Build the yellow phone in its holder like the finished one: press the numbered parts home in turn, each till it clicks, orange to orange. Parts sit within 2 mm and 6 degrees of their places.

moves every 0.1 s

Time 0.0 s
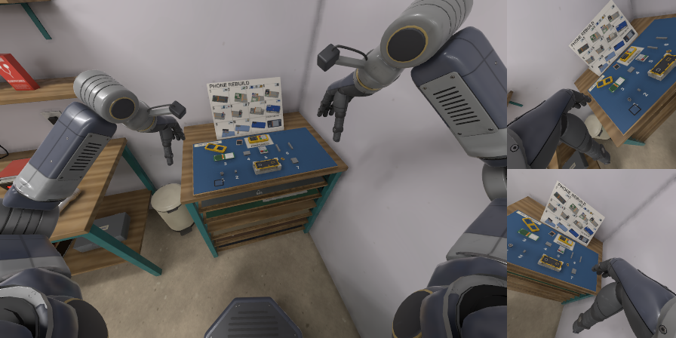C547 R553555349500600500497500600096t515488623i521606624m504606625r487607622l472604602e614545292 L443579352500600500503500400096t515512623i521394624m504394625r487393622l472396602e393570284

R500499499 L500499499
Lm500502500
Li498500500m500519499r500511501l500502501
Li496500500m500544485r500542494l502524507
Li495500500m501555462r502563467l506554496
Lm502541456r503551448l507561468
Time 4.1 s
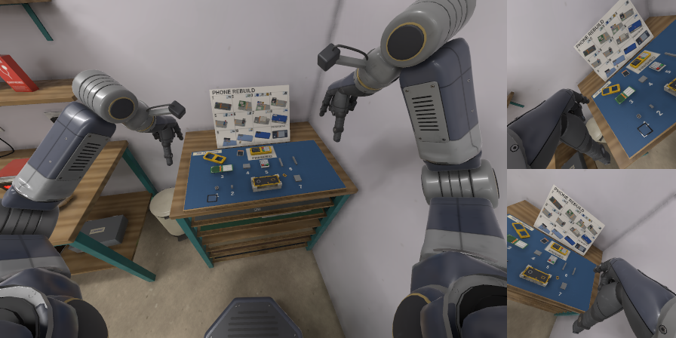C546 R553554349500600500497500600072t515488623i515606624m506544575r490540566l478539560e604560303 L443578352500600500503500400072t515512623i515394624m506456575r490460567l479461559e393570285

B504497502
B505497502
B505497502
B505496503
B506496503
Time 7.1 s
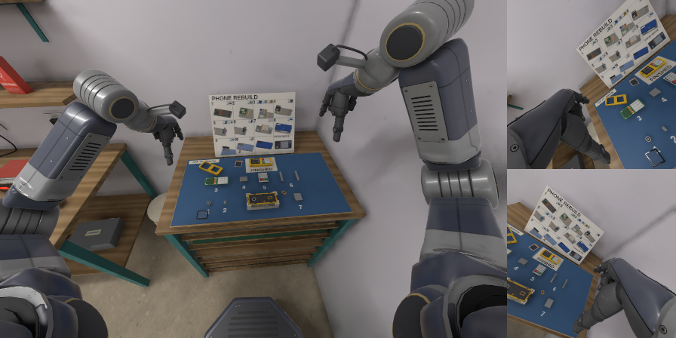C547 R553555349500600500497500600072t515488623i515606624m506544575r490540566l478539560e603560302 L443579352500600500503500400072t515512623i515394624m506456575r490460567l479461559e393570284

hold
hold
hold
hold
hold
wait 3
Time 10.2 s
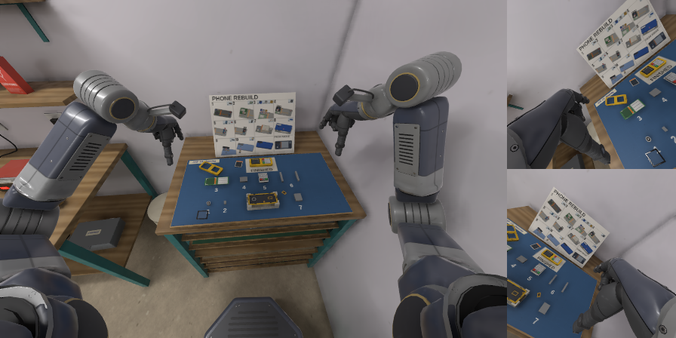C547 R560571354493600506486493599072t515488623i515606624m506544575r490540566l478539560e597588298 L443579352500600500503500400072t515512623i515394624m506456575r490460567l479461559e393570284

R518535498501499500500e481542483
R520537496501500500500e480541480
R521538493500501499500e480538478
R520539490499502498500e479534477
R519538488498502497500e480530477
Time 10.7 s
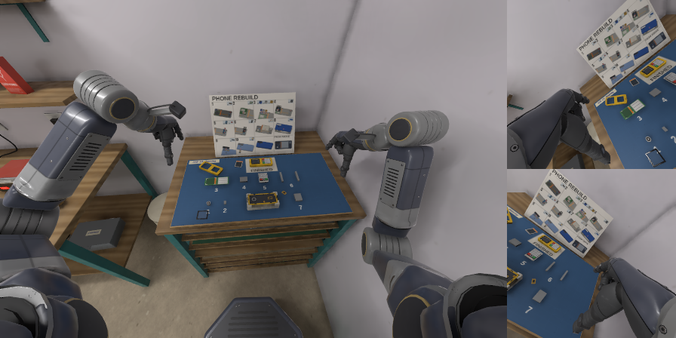C547 R571592352494600506487493599072t515488623i515606624m506544575r490540566l478539560e586610287 L443579352500600500503500400072t515512623i515394624m506456575r490460567l479461559e393570284

R517536486497502497500e481525478
R515532485497502497500e483520480
R513526486497502497500e486515482
R510520488497502498500e490510487
R507513491498501498500e493507491
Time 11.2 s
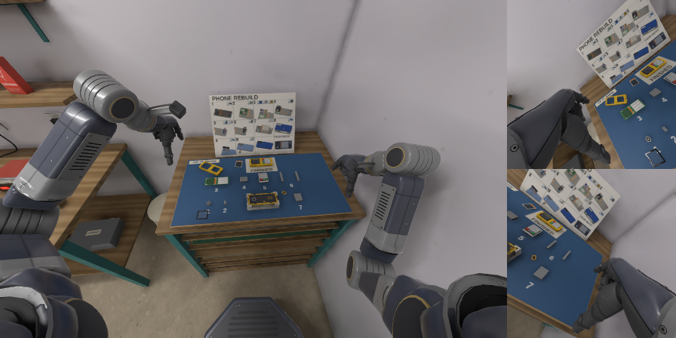C547 R579608345499600501490499600072t515488623i515606624m506544575r490540566l478539560e578620276 L443579352500600500503500400072t515512623i515394624m506456575r490460567l479461559e393570285

R504507495
hold
hold
R500499499
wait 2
R500499498
hold
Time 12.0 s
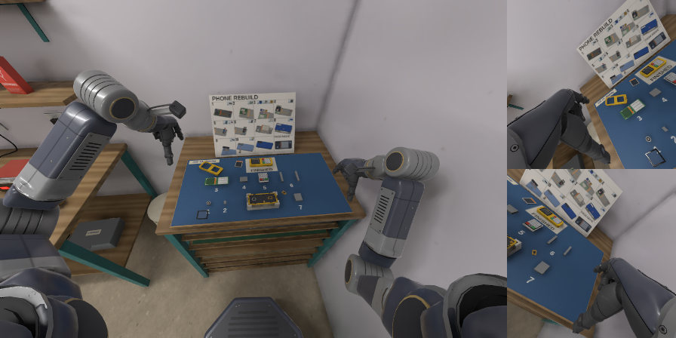C547 R580610343500600500490500600072t515488623i515606624m506544575r490540566l478539560e577621275 L443579352500600500503500400072t515512623i515394624m506456575r490460567l479461559e393570285

R500499498
hold
hold
Rt500505501i500495501 L501503498t500495501i500505501
R500500499499501501500t500512501i500489501 L503507497t500488501i500511501
Rt500512501i500487501 L504513496t500488501i500513501
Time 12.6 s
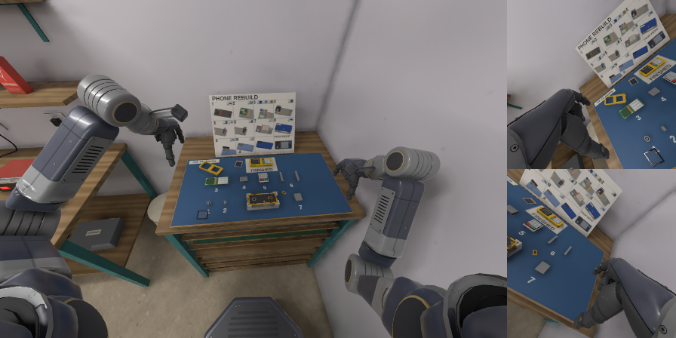C547 R580610343499600499491501600059t515496624i516597625m506544575r490540566l478539560e577621275 L444581352500600500503500400059t515504624i515403625m506456575r490460567l479461559e393571284

R501499499500500500500t500511499i500486494 L505518495500499500500t500489499i500514494
Rt500510493i500487487 L507523494t500490493i500513487
R500499499t500513485i500488483 L508526494500499500500t500487485i500512483
Rt501511484i501491488 L508527493t501489484i501510488e501516493
Rt501510489i501497495 L509527493501499500500t501489489i501510495e502515493
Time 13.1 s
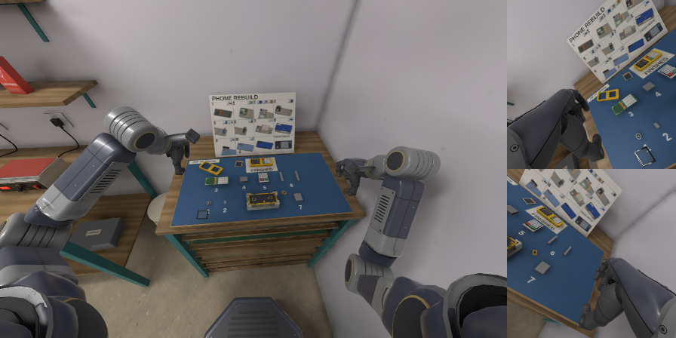C547 R580610343500600499491500600030t516515609i516576608m506544575r490540566l478539560e577621275 L448595349500600500505500400030t516485609i516424608m506456575r490460567l479461559e393580281

Rt500505495i500497499 L508527493t501488495i501510499e503516493
L508528493500499500500i501505500e504517493
Ri500496500m500500499r500500499l501500499 L508528493t501491499i501505500e504516493
Rt500503500i501495499m500500497r500500497l501500498 L509527494500499500500t499503500i500501500m500500499r500499499
Rt501500500i500499500m500499500r500500499l501500500 L508527494t499503499i500504499m500500497r500500497l500500499
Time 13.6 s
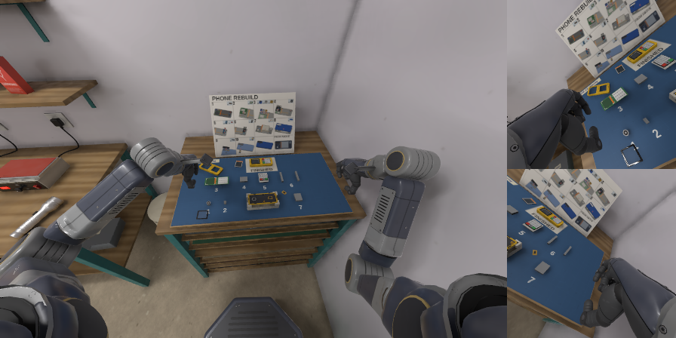C547 R580610343500600499491500600022t516520607i517571607m506544573r490540565l479539559e577621275 L453610346500600500507500400016t517475607i517433608m506456574r490460566l479461559e395589277

Ri500502500m500500501r500500501 L508527493500499500500t501500500i500502500m500501500r500500499l500500501
Rt500499500l500500501 L508527493500498500500t501497500m500500501l500500501
L508527493t501496500l500500501e505513492
L508527493t500499500i500502500e504512491
L507525494t500497499i501504499m500500498r500499499l500500498e505512491
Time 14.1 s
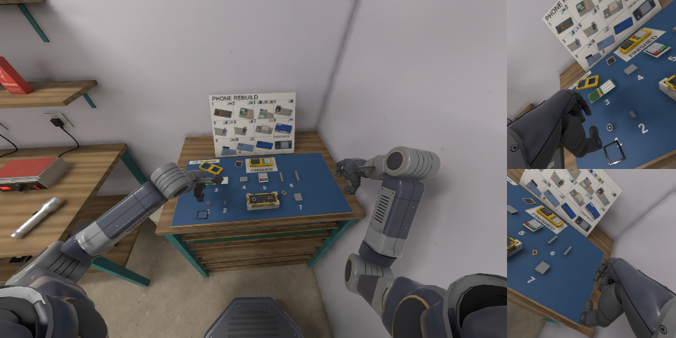C547 R580610343500600500491500600025t516519607i517574607m506544574r490540566l479539560e577621275 L457626343500600500508500400012t517473606i518435608m506456574r490460566l479461560e398598272

L505522496500499500500t499500500i500501500m500501500r500499500l501500500e504511492
L503520497t500499500i500499500m500500501r500500501e503509493
L502516498m500500501l500500501
L501512499
L500508499
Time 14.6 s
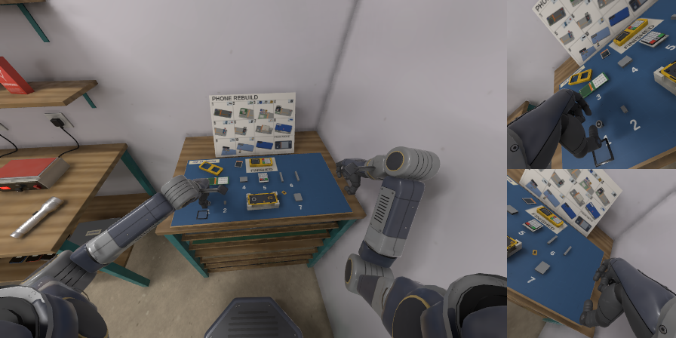C547 R580610343500600499491500600025t516519607i517574607m506544574r490540566l479539560e577621275 L458635342500600500509500400011t517472606i518435607m506457574r490460566l478461560e400602268

L499505499
hold
L500500499
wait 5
L500499498
hold
hold
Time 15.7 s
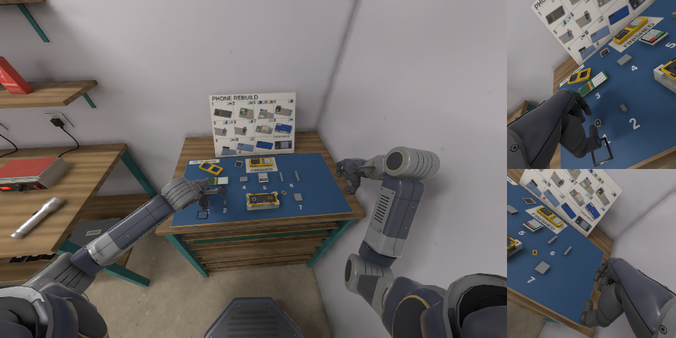C547 R580610343500600500491500600025t516519607i517574607m506544574r490540566l479539560e577621275 L458636342500600500509500400011t517472606i518435607m506457574r490460566l478461560e400603268

hold
L500504499
L500509499
L500510499
L500509499
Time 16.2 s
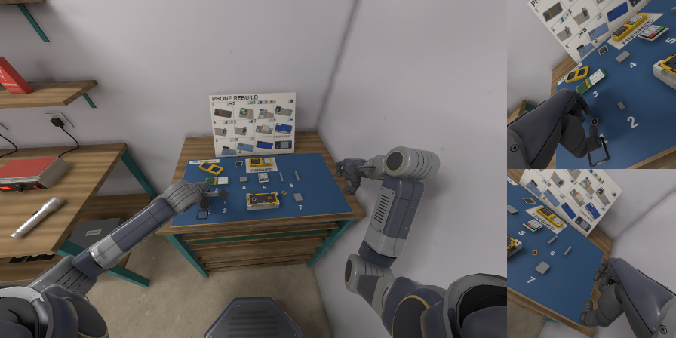C547 R580610343500600499491500600025t516519607i517574607m506544574r490540566l479539560e577621275 L458639342500600500509500400011t517472606i518435607m506457574r490460566l478461560e401604266

L500508499
L500506499
hold
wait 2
Lt500495500i500505500
L500500499
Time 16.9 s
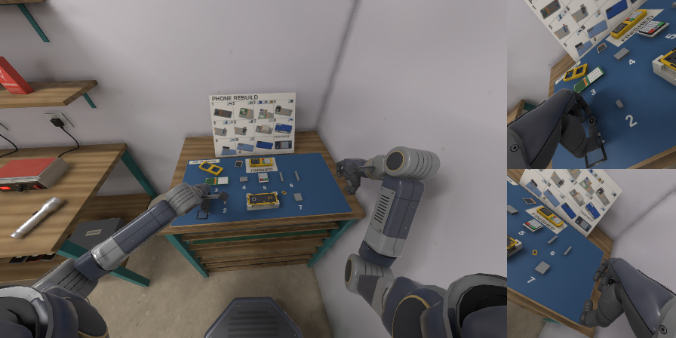C547 R580610343500600500491500600025t516519607i517574607m506544574r490540566l479539560e577621275 L458642342500600500509500400011t517471606i518435607m506457574r490460566l478461560e401605265

hold
Lt500498500i500505500
hold
Lt500502500i500501500
Lt501499498i501502498m500500498r500500498l501500498
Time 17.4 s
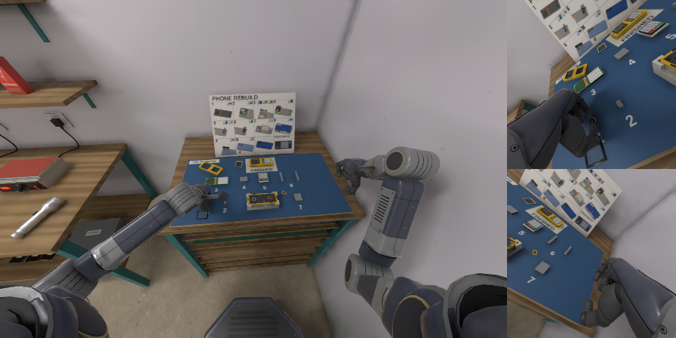C547 R580610343500600500491500600025t516519607i517574607m506544574r490540566l479539560e577621275 L458642342500600500509500400004t517468606i518441608m506457574r490460566l478461560e401605265

Lt501498498m500500497r500500497l501500497
Lt501496498i501504498m500500497r500500497
Lt500497499m500500497r500500497l501500497
L500497499t499499499i500503499m500500497r500500497
L500492499t499499499m500500497
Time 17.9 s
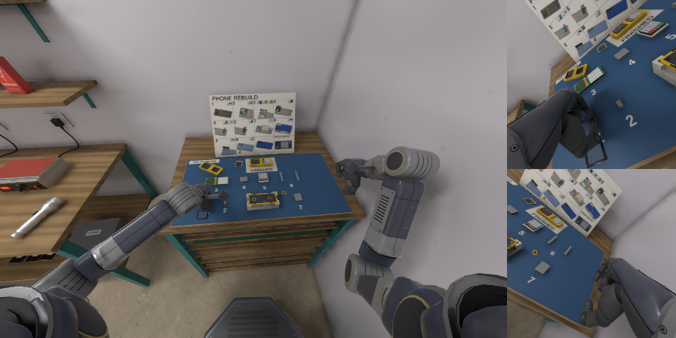C547 R580610343500600500491500600025t516519607i517574607m506544574r490540566l479539560e577621275 L458642342500600500509500400004t518467606i519441608m506457570r490460562l479461556e401605265

L504485500r500499498l500499499e498493510
L512478500501502500500e500491518
L524479500500504500500e507493525
L539487500500506500500e517495531
L549494501500508500500e523496534
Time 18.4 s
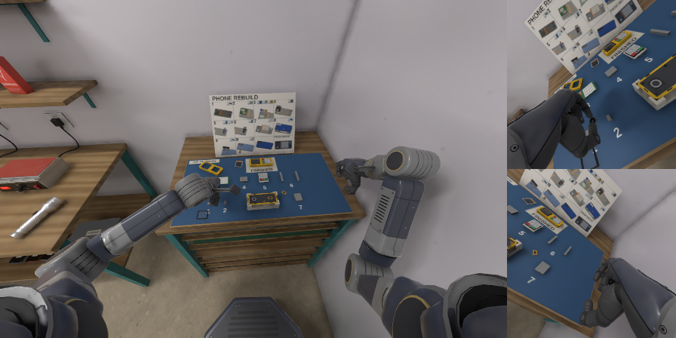C547 R580610343500600500491500600025t516519607i517574607m506544574r490540566l479539560e577621275 L471633342500600500502500400003t518467606i518441608m506457568r490459560l479460555e404602276

L552496501500509500500e527496534
L551495501500509500500e529495533
L550495500500508500500e531494531
L546497500501508500500e530494526
L538499500501506499500e525495519
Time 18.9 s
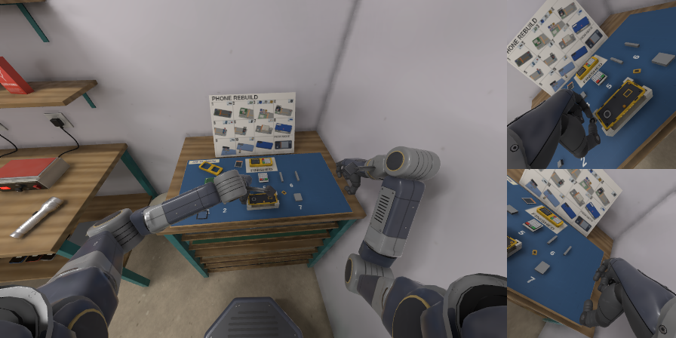C547 R580610343500600499491500600025t516519607i517574607m506544574r490540566l479539560e577621275 L498631343499600500486500401003t518467606i518441608m506457568r490459560l479460555e420599293

L526502500500504499500
L512505500
L503506499
hold
L499500499501501500500
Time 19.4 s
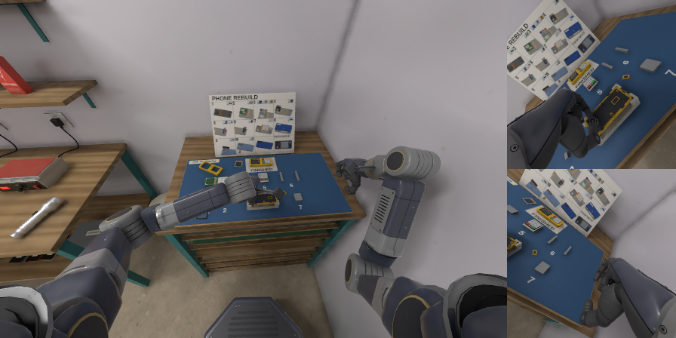C547 R580610343500600500491500600025t516519607i517574607m506544574r490540566l479539560e577621275 L503633344500600500484500401003t518467606i518441608m506457568r490459560l479460555e425599296

hold
hold
hold
L499502500
L498504501
L498505501
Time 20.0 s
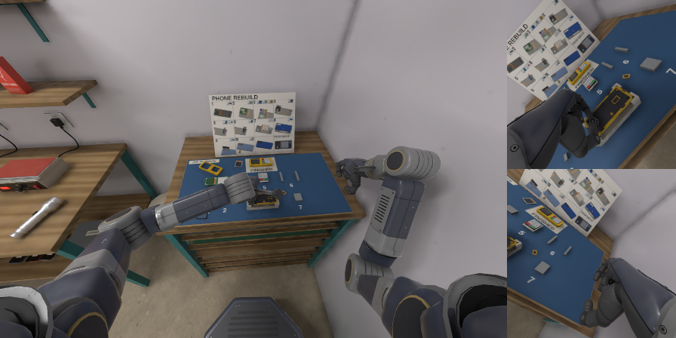C547 R580610343500600500491500600025t516519607i517574607m506544574r490540566l479539560e577621275 L503634344500600500483500401003t518467606i518441608m506457568r490459560l479460555e424599295

L499504500
L500504499
L500504499
hold
hold
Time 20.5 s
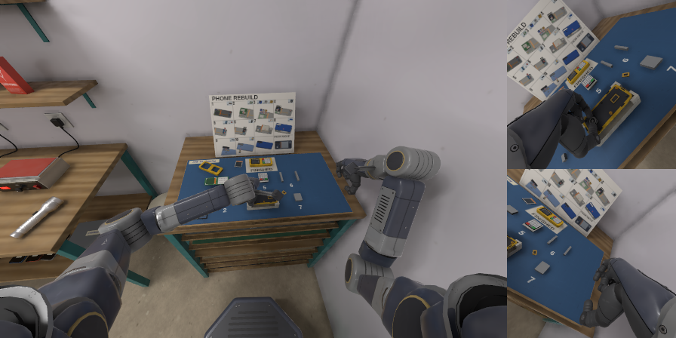C547 R580610343500600500491500600025t516519607i517574607m506544574r490540566l479539560e577621275 L503636345500600501483501401003t518467606i518441608m506457568r490459560l479460555e424600295

Lt500499500
L499500499t500499500i500501500
Lt500501500i500499500
Lt500503500i500497500
Lt500504500i500496500
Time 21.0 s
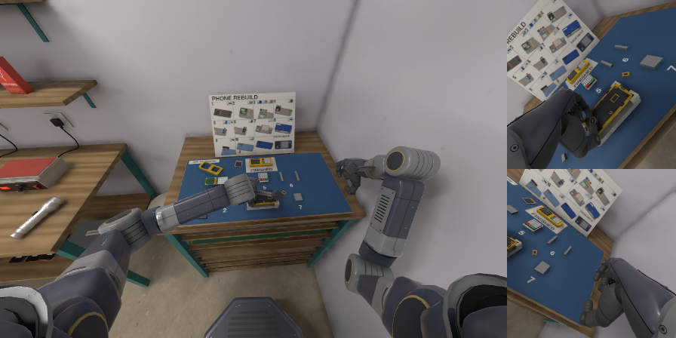C547 R580610343500600499491500600025t516519607i517574607m506544574r490540566l479539560e577621275 L503636344500600500483500401006t518469606i518440607m506457568r490459560l479460555e424600295

Li499495500
Li499496500m500500502r500500501l500500501
Lr500500502l500500502
Lm500500502
L500498499
L500496499i500499501
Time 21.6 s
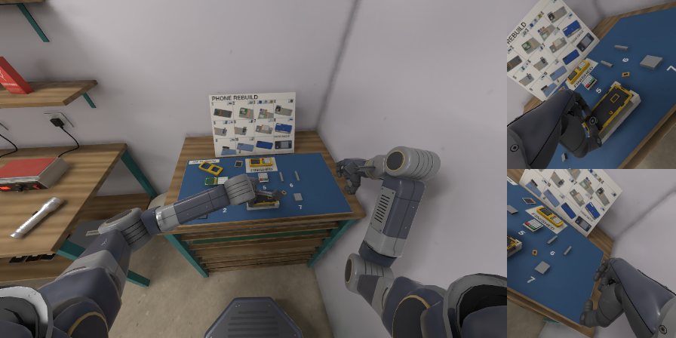C547 R580610343500600500491500600025t516519607i517574607m506544574r490540566l479539560e577621275 L503636344500600500483500401010t518471606i518435607m506457570r490459562l479460556e424600295

L500494499m500500501r500500501l500501501
L499494499m500500503r500500502
Lm500500503l500500502
Lm500500503r500500502l500500502
Lr500500502
hold
Lt500496500i501505500
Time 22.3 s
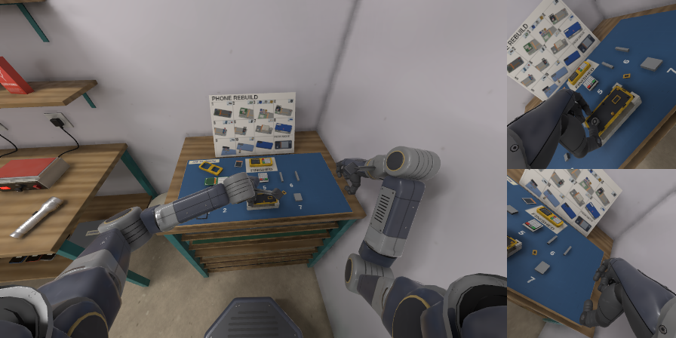C547 R580610343500600500491500600025t516519607i517574607m506544574r490540566l479539560e577621275 L503634344500600500483500401011t518471606i518435608m506457574r490459565l478461559e424599295

L500500499t500495500
L500501498i501505499
L500501498i500505500
L500501498i500505500
L500503499t500499500i500505500
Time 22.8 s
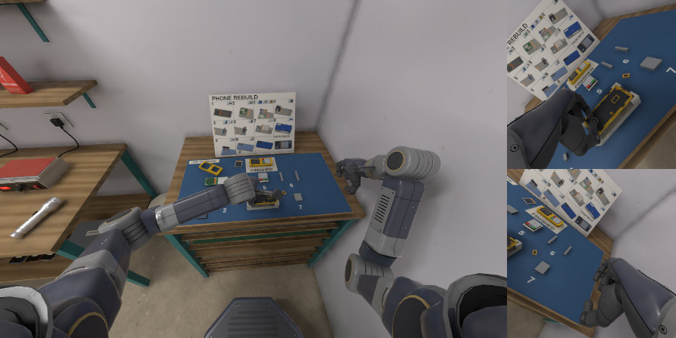C547 R580610343500600500491500600025t516519607i517574607m506544574r490540566l479539560e577621275 L503635344500600500483500401002t518466606i519442608m506457574r490459566l478461559e424600295

L500505499t500497500i501505500
L499507499t500497500i501505500
L499510498t500497500
L499513498t500497500
L499517498
